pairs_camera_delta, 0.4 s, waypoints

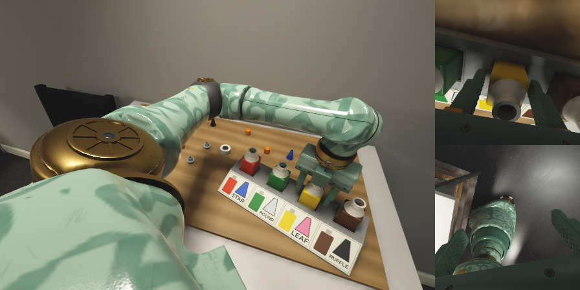R 403 330 -23, 0 74 67, 24 65 -72, 110. L 230 116 499, 0 74 68, 79 41 -45, 56. Base. Head 63 42. Camera 497, 0 -74 -67

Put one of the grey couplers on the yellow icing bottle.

R: position x=+0 y=+0 z=+0 | L: position x=+0 y=-13 z=-11 rotation rx=+0.1 ry=+0.0 rz=+0.0
